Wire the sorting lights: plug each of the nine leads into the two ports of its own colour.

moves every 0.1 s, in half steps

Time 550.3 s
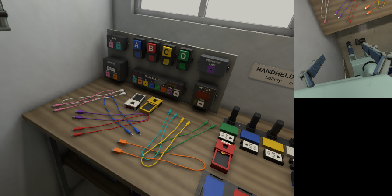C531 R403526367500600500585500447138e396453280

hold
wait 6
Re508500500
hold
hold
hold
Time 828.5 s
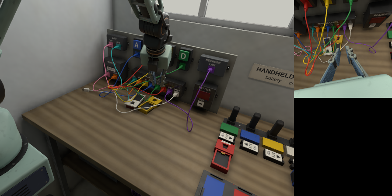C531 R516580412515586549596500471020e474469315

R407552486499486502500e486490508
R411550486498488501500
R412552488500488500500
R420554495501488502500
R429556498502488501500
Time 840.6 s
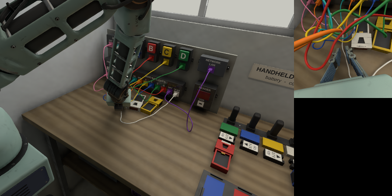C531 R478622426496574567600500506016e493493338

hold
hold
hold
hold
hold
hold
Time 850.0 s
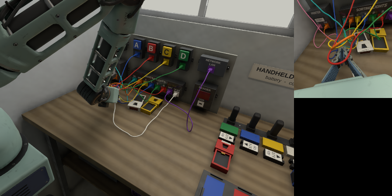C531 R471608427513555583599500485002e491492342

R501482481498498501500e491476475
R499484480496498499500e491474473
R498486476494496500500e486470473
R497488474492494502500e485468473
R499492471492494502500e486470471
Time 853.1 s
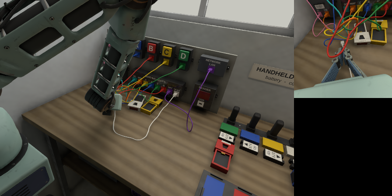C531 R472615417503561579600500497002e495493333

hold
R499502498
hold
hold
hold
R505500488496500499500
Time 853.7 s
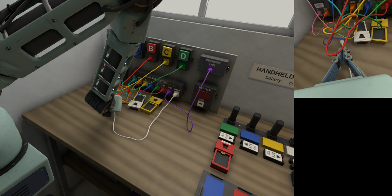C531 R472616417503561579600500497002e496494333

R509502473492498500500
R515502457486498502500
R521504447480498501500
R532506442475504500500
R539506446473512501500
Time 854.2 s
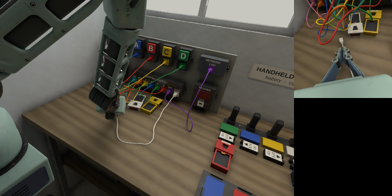C531 R477617405502572569600500497002e491485327

R542506449471516501500
R541508452472516503500
R528512457478514502500
R513514465482510501511
R503514474486506502500
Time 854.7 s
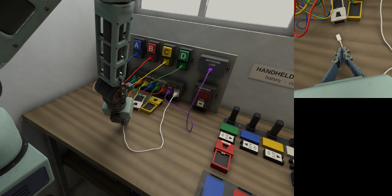C531 R486620393508586550599500484005e482476329

R501510481492504500524
R499506488496502499500
hold
hold
hold
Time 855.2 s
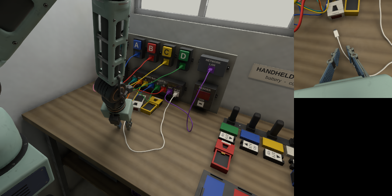C531 R486621390509588547598500482029e480476331

R501498502
R501492504
R503478510
R503466520504500501500
R507466535512500499500
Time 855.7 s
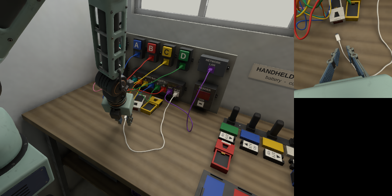C531 R486616393509587549598500482029e478473328

R510472547520500497500
R508482545520500497500
R505488534516500498500
R503494518
R502498506504500499500
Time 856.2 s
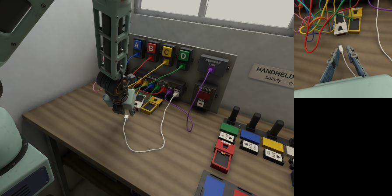C531 R488612402511580559598500482029e481475326

hold
hold
R495492489
R489482482500498500493
R486476487498496501500
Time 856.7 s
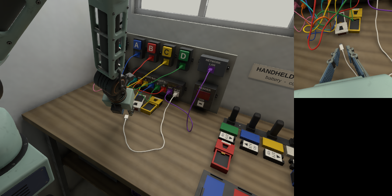C531 R486609400510580559599500483026e480474324

R489478499496494501481
R496490522496488501500
R505504540496486501494
R509524541496490501500
R511538532
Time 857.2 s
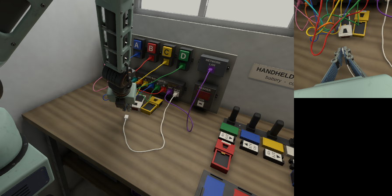C531 R487611407504582557600500492007e480475325

R512546522500498500500
R510544514
R501528502
R492510492
R490502484
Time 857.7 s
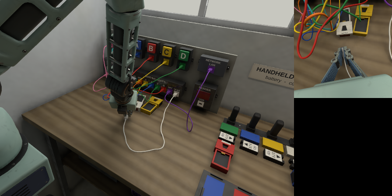C531 R487618408504582557600500493007e486481332

R490500486500500500522
R494500491
hold
hold
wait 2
R500502500
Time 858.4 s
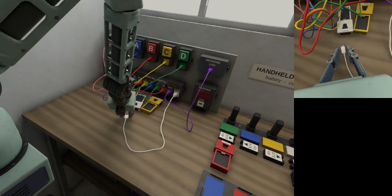C531 R486618407504582557600500493029e485481331

R500506500500502500500
R500512500
R500516500
R502514499
R500512500
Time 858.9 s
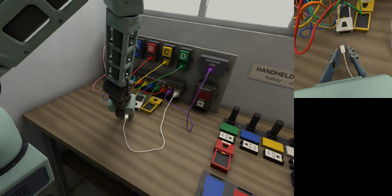C531 R486621407504582557600500492029e487483333

hold
R500504500
R500504500500500500490
R500504500500500500490
R500504500498500501490
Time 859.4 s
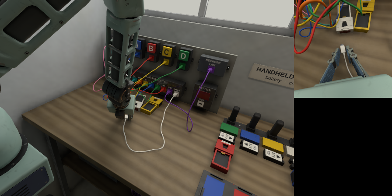C531 R486622407505582558600500492020e487483334

R502504501498500501480
hold
hold
hold
hold
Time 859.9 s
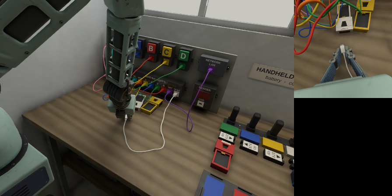C531 R486622407504582557600500492016e487483334

hold
hold
R504496499
R509486495
R521470492500502500500
R534458487502506499500
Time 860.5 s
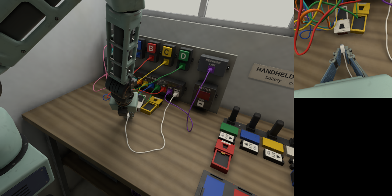C531 R490617405505582557600500491016e486481330

R553452480502510499500
R568446476500514500500
R581448478500516500500
R591452484502518499500
R598460494502520499500
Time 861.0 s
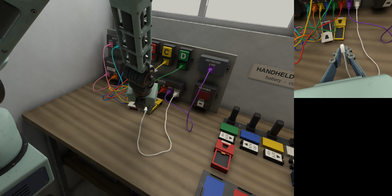C531 R511604400514582556597500476016e484476313

R602464504502522499500
R601470514500522500500
R601474521500520500500
R596484532501520498500
R592492542501520498500
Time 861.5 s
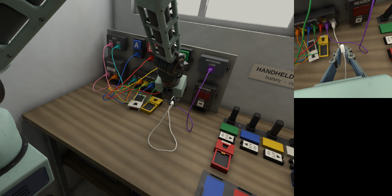C531 R538597406524581553591501458016e487479314

R589502545501518498500
R585512537499514498500
R581522526499510498500
R577526517501506498500
R568530513
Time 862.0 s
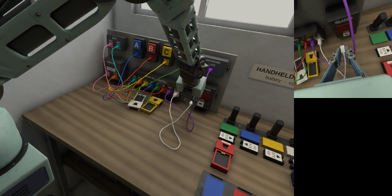C531 R561602413529581550586500449016e495490324

R557532512
R540528516
R526522520
R515514517
R507510512
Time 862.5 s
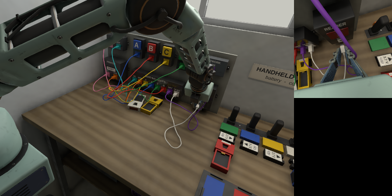C531 R569608418530581551586500449016e501501327

hold
hold
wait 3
R502500501
R505500505
R506500509
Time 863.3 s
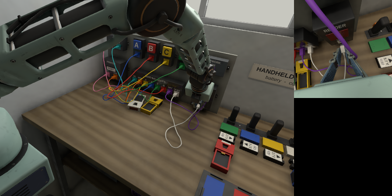C531 R570608419530581551586500449016e502502328

R506500509
R506500509
R507498511
R505500511
R507500511
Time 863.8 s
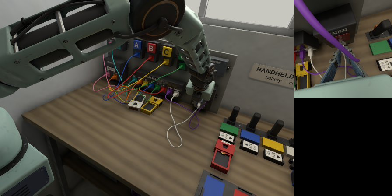C531 R572608421530581550586500449016e502504330

R507500511
R507498512
R509498516503502497500
R511498520
R512496522505500497500
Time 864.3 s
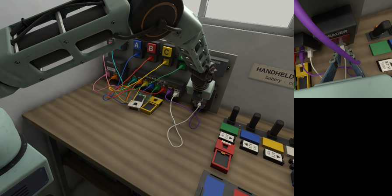C531 R572608422530582550586500449016e502505332

R515496525
R516496527
R515494525507500494500
R516492529
R520492534509500494500
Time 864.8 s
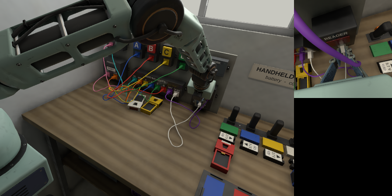C531 R573608423529581550586500449016e503506332

R522490537
R524490541511500493500
R503506503500500500500
hold
hold
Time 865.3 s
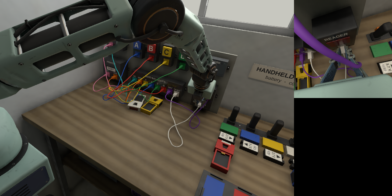C531 R573608423529581550586500449016e503506332

hold
hold
hold
R500506500
R497506497
hold
hold
R500500500500500500500
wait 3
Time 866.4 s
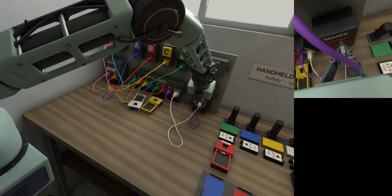C531 R573608423529581551586500449016e503506332

R500500500500500500511
hold
hold
hold
hold
R498496494
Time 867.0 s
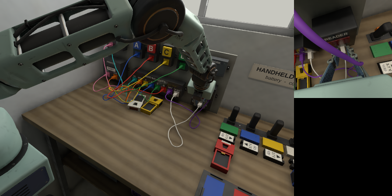C531 R573608423529581551586500449027e503506332

R493492488498500501500
R485480483
R476468481
R463456479
R451452478499500502500
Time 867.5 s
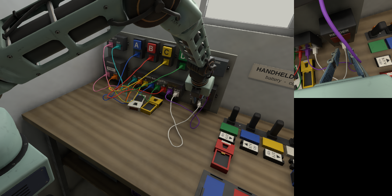C531 R568601419530581550586500449027e499497328

R440448477497500503500
R437446473
R436438463495500503500
R442432455
R449428449495500503500
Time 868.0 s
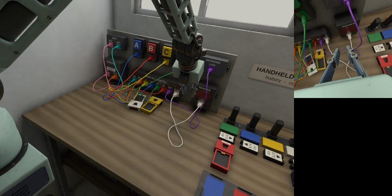C531 R551585410529583547586500449027e485478321

R451424443493498506513
R458424437491498506500
R465426431491500506526
R472436435491500506500
R482446439491498506511
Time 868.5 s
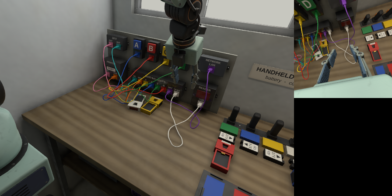C531 R540565392525587541586500448055e467464309

R491462451493498506500
R496476468
R498488486497500503500
hold
R502500499
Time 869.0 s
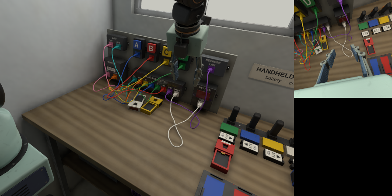C531 R539559385522590538586500449062e462461306

hold
hold
hold
hold
hold
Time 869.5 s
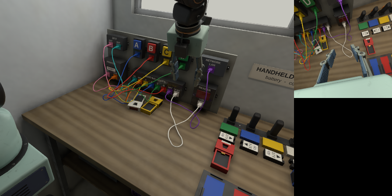C531 R539559385522590538586500449062e462462306

hold
hold
hold
hold
hold
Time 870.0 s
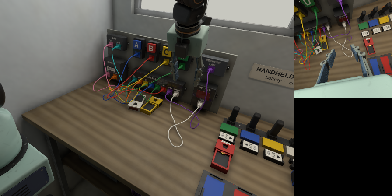C531 R539559385522590538586500449062e462462306

done
